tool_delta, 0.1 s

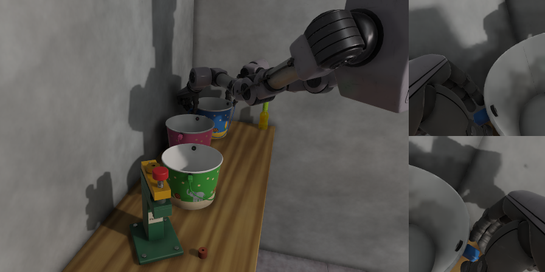R 150 488 1492, -17 99 -2, -48 -7 87, 27, tips 15 26 125, 22 68 126, 5 68 125, -11 40 65, -27 38 59. L -37 492 1379, 9 98 19, 61 10 -79, 26, tips 15 -26 124, 22 -67 125, 5 -68 125, -11 -40 65, -27 -38 59. Base. Camera 627, 2 41 91, 100 -4 0

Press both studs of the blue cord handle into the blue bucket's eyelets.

R500500498500500500501t500500499i500500500m500500500r500500501l500500500 L500500498500500500499t500500500i500500500m500500500r500500500l500500500
